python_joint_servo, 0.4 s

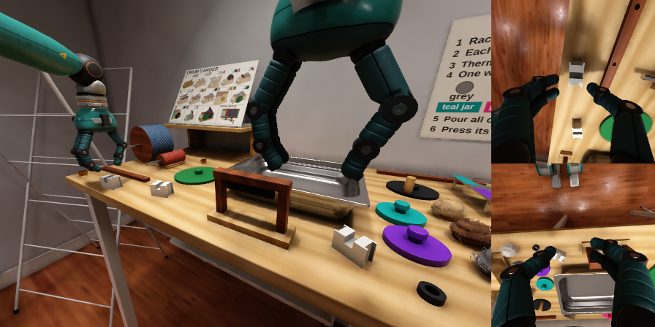R joints 96 21 -58 96 89 -105 4, 365 72 1036, 0 0 -100, 0 100 0, 52, tips 0 -35 146, 12 34 147, -12 34 147. L joints 75 96 -85 71 -70 75 -2, 403 618 936, -2 -2 -100, 99 15 -3, 41, tips 0 30 145, 12 -29 146, -12 -29 146. Torso joints 480. Base. Head 30 17. Camera 189 46 1080, 83 47 -30, 50 -87 0
right.servo_j([1.680, 0.360, -1.006, 1.670, 1.562, -1.840, 0.068])
right.gripper.move(0.052)
right.move_thumb(0.000, -0.035, 0.146)
right.move_index(0.012, 0.034, 0.147)
right.move_middle(-0.012, 0.034, 0.147)
left.servo_j([1.304, 1.670, -1.477, 1.237, -1.224, 1.317, -0.035])
left.gripper.move(0.041)
left.move_thumb(0.000, 0.030, 0.145)
left.move_index(0.012, -0.029, 0.146)
left.move_middle(-0.012, -0.029, 0.146)
torso.move(0.480)
base.move(0.000, 0.000, 0.000)
head.move(0.519, 0.300)

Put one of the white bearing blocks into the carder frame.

right.servo_j([1.680, 0.360, -1.006, 1.668, 1.561, -1.840, 0.067])
left.servo_j([1.271, 1.639, -1.482, 1.203, -1.215, 1.283, -0.054])
left.gripper.move(0.042)
